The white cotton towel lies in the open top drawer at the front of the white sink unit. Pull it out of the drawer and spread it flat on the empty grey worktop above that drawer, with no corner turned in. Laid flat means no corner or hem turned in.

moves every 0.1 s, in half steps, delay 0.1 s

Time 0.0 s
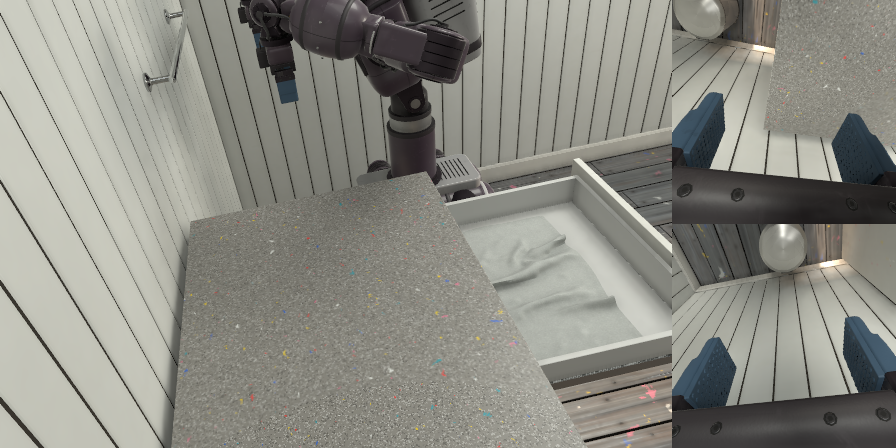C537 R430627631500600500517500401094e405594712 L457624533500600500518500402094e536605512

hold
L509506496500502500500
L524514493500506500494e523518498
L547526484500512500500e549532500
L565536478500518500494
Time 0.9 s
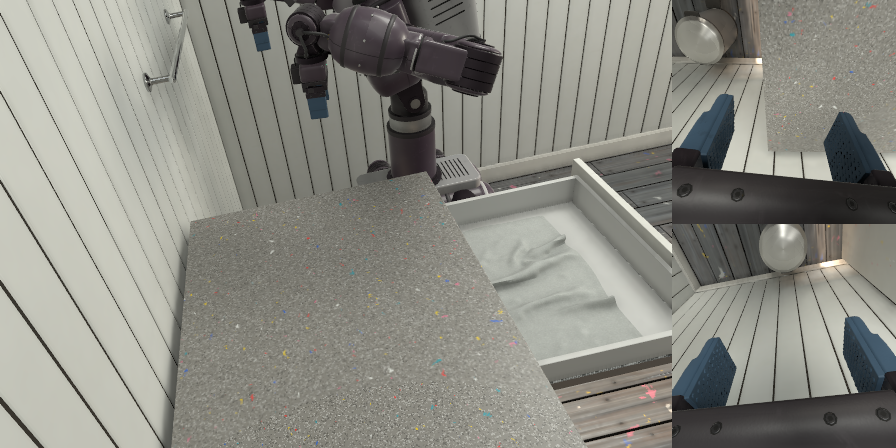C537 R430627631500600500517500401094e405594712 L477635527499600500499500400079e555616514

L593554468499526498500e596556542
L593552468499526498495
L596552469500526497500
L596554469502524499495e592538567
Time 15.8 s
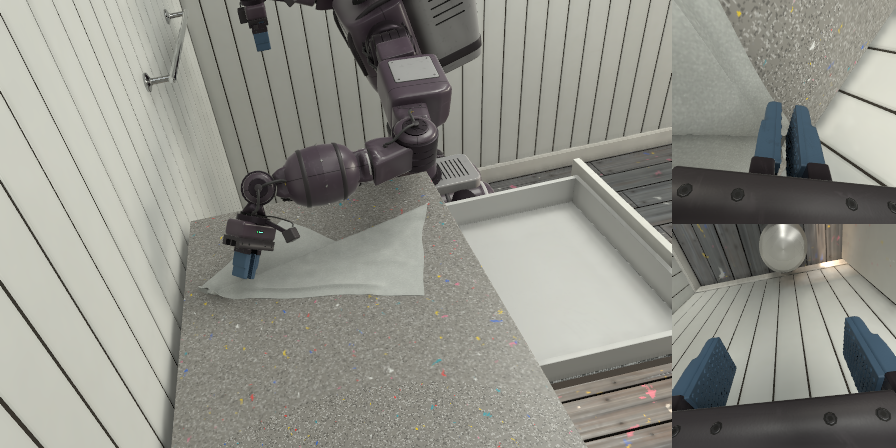C537 R430627631500600500517500401094e405594712 L430687454472576441444437446009e523652508

L619498482485512476500e597476509
L620498483485512476500
L619498484485512476497
L620498483487514478500
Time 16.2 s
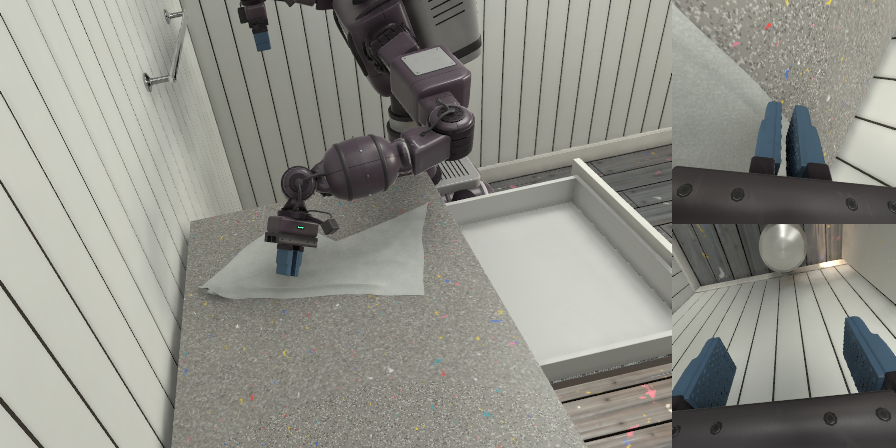C537 R430627631500600500517500401094e405594712 L454686451479574436430443458009e542649510

L618498483487514478491
L616500484487512478500
L607502485488510479500
L588510486490508483500
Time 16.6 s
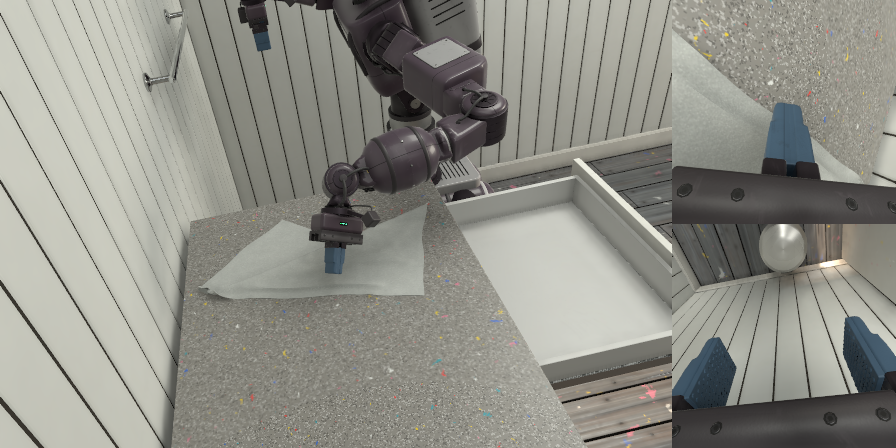C537 R430627631500600500517500401094e405594712 L478686448484570431418451470000e561646516

L568518489492506489500
L549528493
L537536493498502497500
L528538495
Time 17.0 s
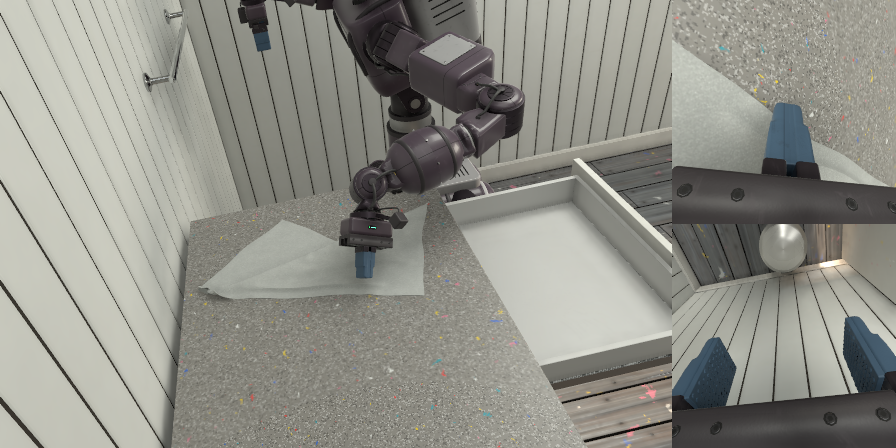C537 R430627631500600500517500401094e405594712 L491690446486568428414456475000e571646522

L521536495
L510524497
L504510499
hold
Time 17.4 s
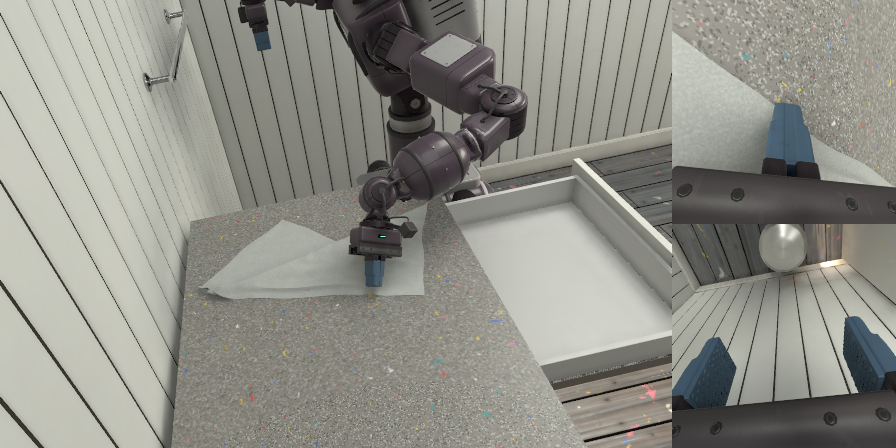C537 R430627631499600500517500401094e405594712 L494694445485568428414456476000e573648523

hold
hold
L501508480502502496500
L498506460500506493500
L492506437499510488500
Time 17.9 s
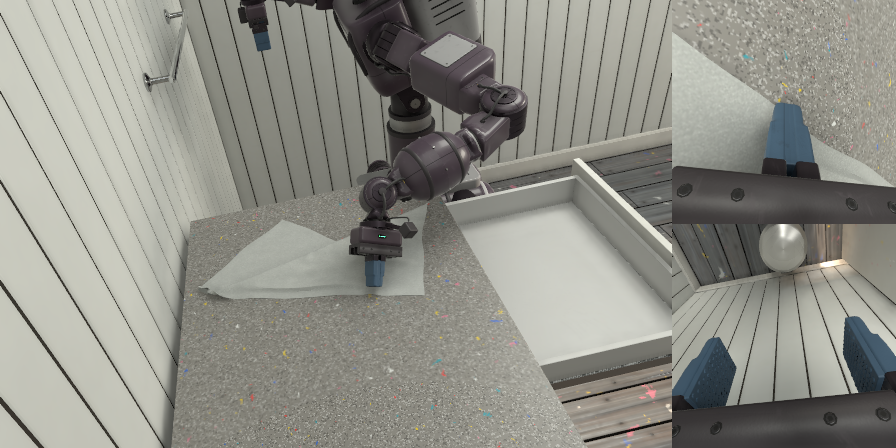C537 R430627631500600500517500401094e405594712 L494694444485568428413456476000e573648523

L490504426498512487500
L486504422497512485500
L483504421497512485500
L479504422498514487500
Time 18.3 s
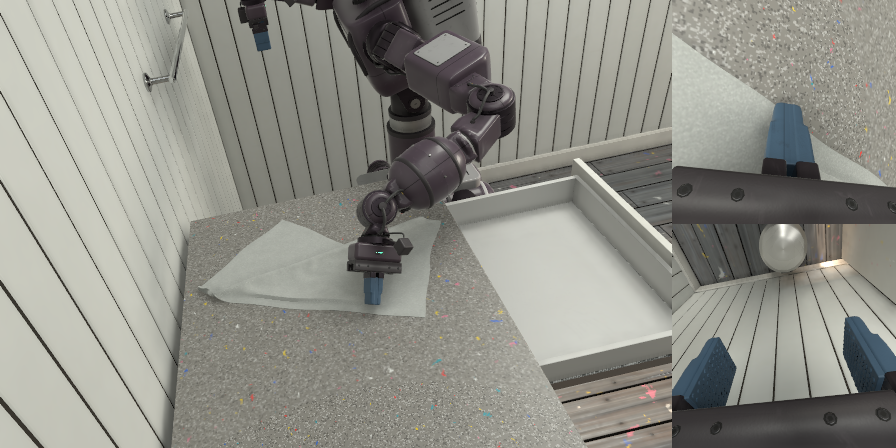C537 R430627631500600500517500401094e405594712 L493695431485568428408463484000e564643518

L477504423498514487500
L476502424498514487500e424498473
Re499504498 L474502425498514487500e421510478
L472502429496514488500e421518482
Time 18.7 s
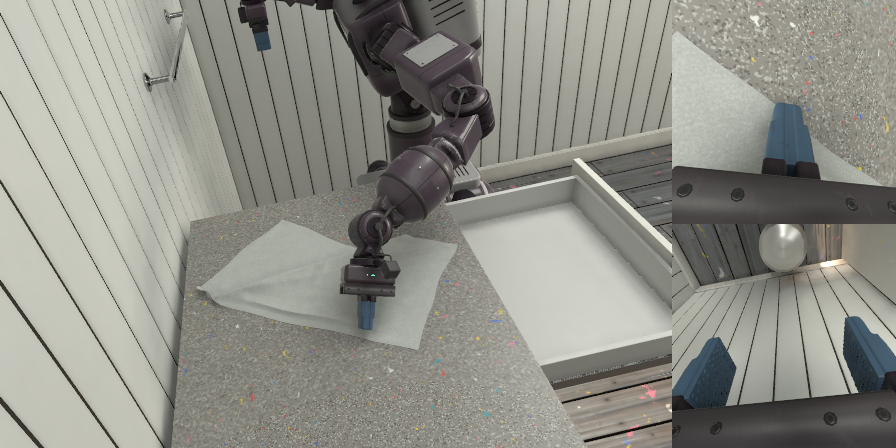C537 R430627631499600500517500401094e405594712 L488695416485568429404472493000e550640512

L471502435497512490500e416512486
L475500444497510492500e419512486
L478498452497510492500e428522492
L484500467498508494500
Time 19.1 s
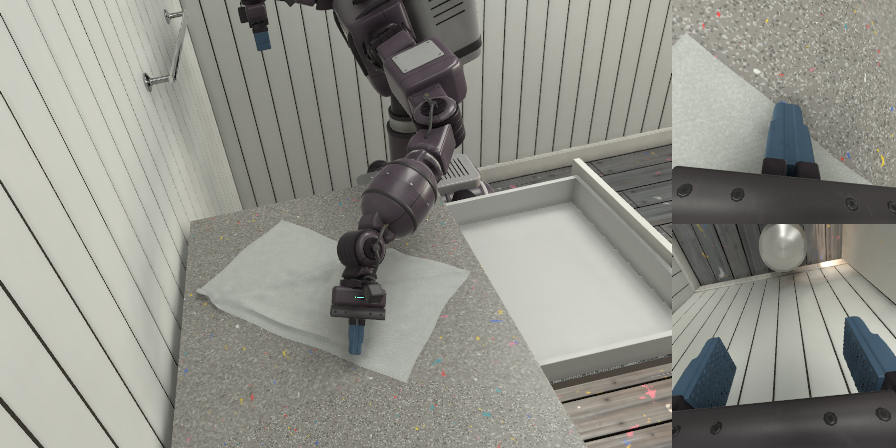C537 R430627631499600500517500401094e405595712 L483695403484569429402479502000e534643508

hold
hold
hold
hold
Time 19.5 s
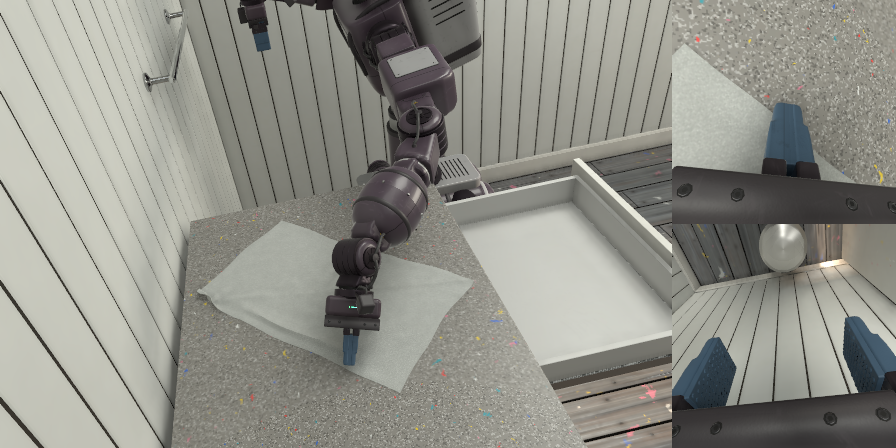C537 R430627631500600500517500401094e405595712 L481695399483569429402482506000e527646507

L498484504
L494466509
L482452523502496506500
L465456540506492513500
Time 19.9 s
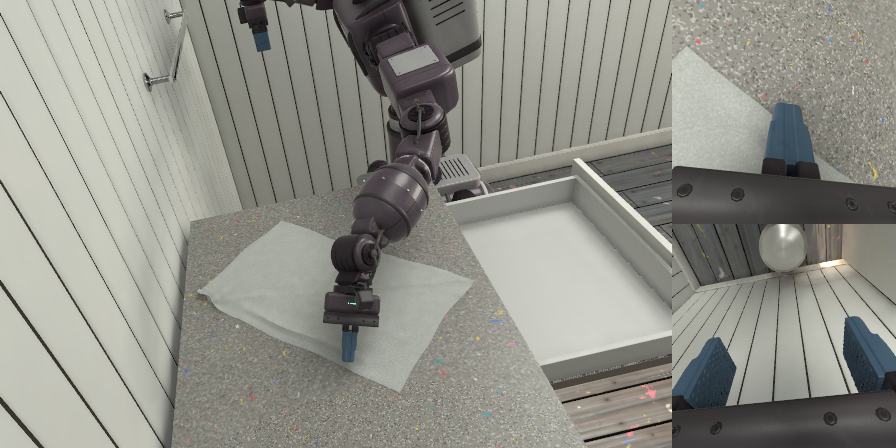C537 R430627630500600500517500401094e405595712 L480692400483568429402482506000e529644507

L444472552511486519500
L431492559513484522500
L426504562516482526500
L426508562516482526500
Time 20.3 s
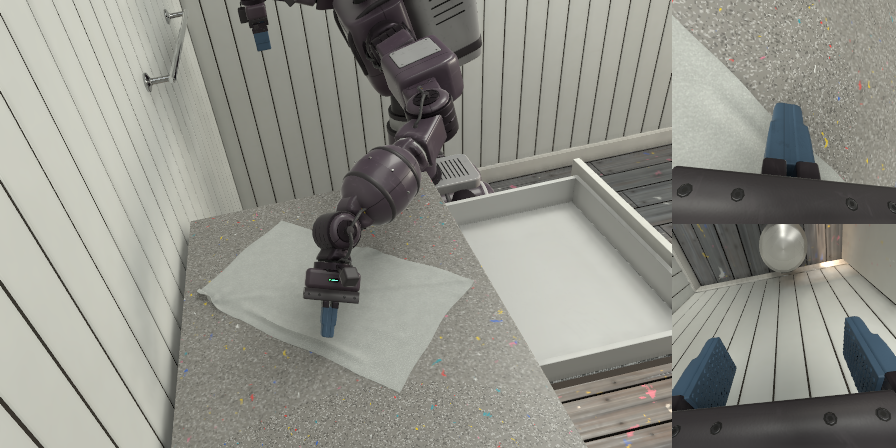C537 R430627631500600500517500401094e405595712 L470686409481570432405470496000e532637507

L426506562516482526500
L426506562516482526500
L426504562516482526500
L426504562516484526500
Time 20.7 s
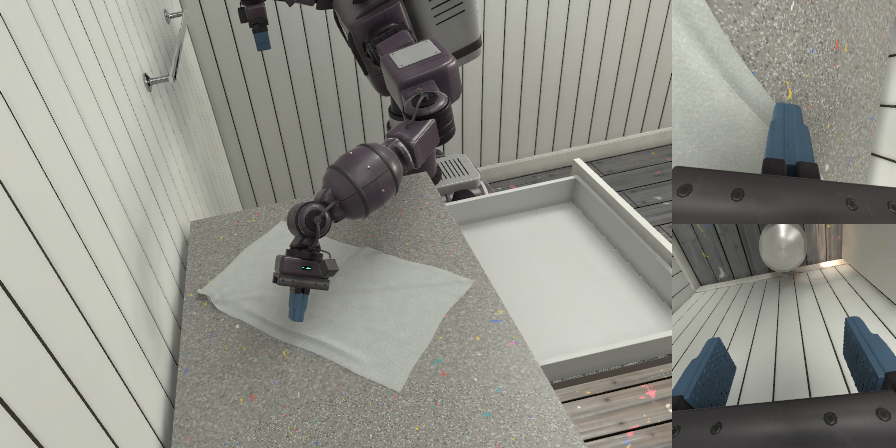C537 R430627631499600500517500401094e405595712 L455687421476573436413455481000e531638507

L426504562516484526500
L426504562516482526500
L426504562516482526500
L425504560515482524500
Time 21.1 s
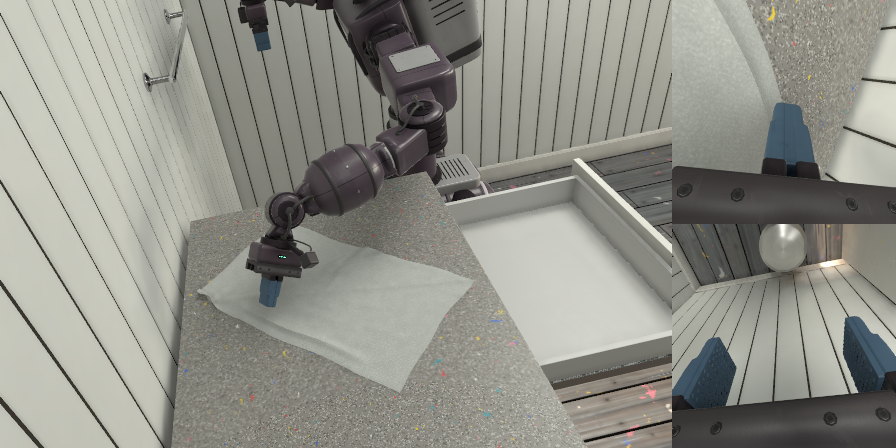C537 R430627631499600500517500401094e405595712 L440688434470575441426443465000e527643507

L426506562515482524500
L425504560516482526500
L432504556515484524500
L440502550512486521500
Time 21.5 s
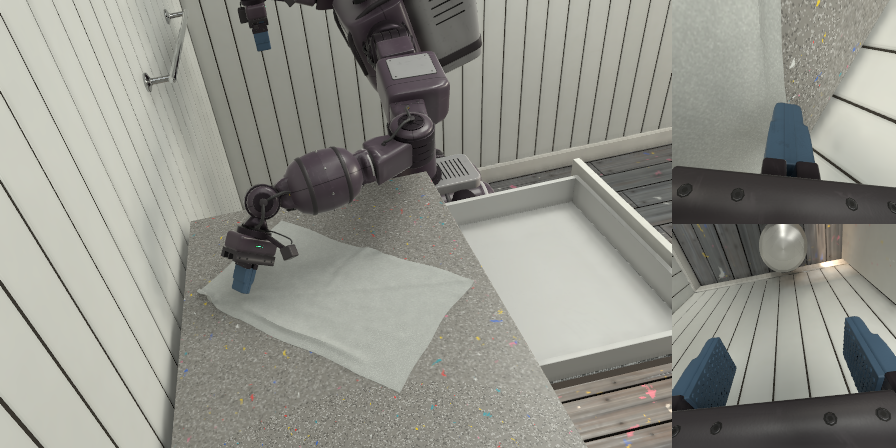C537 R430627631499600500517500401094e405595712 L425689446465575444442436450000e520650508

L455502540509490516500
L468502528506492513500
L483502514
hold
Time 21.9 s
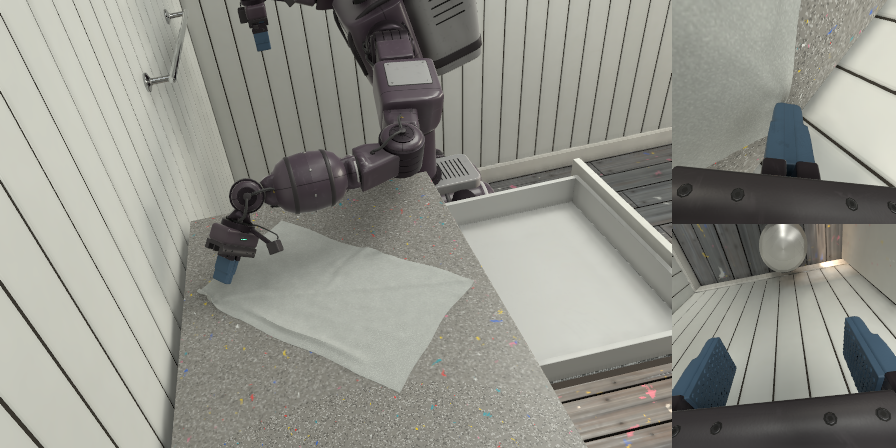C537 R430627631499600500517500401094e405595712 L415689454460574446454433442000e515656509

hold
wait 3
L500500497
hold
L502500499
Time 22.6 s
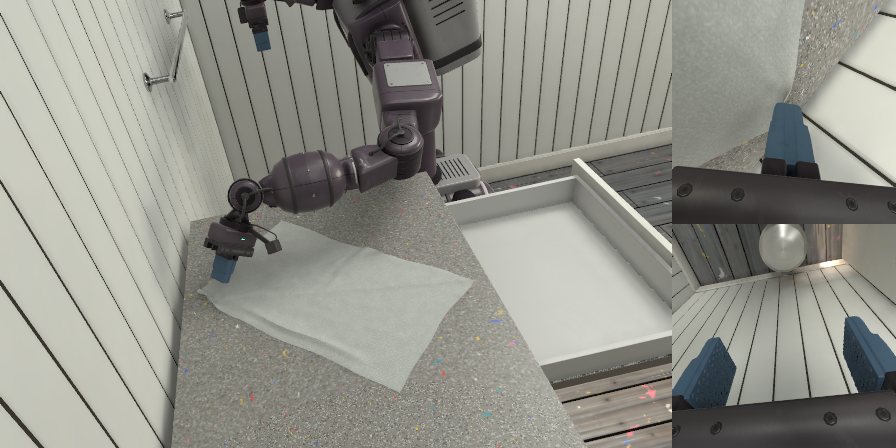C537 R430627631500600500517500401094e405595712 L414689455460574446455433441000e514656509

hold
hold
hold
L489510498500504500500
L479520498500506500500
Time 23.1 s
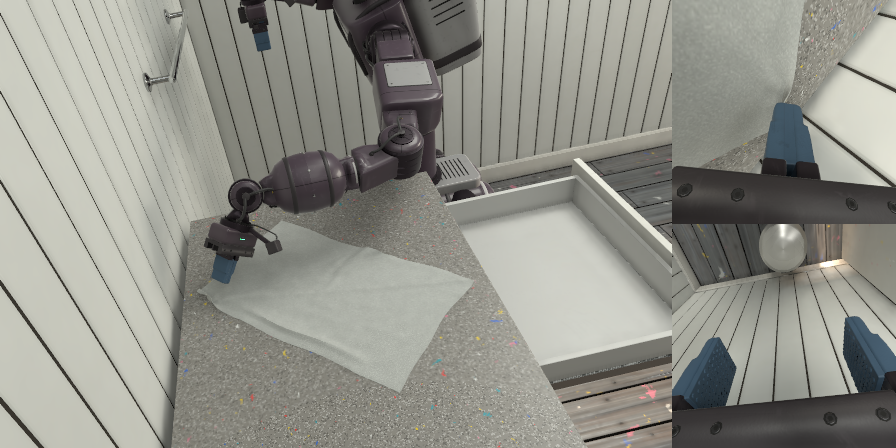C537 R430627631500600500517500401094e405595712 L414689455460574446455433441000e514656509

L469532495500508500500
L467530492500510500500
L470522485
L474512481
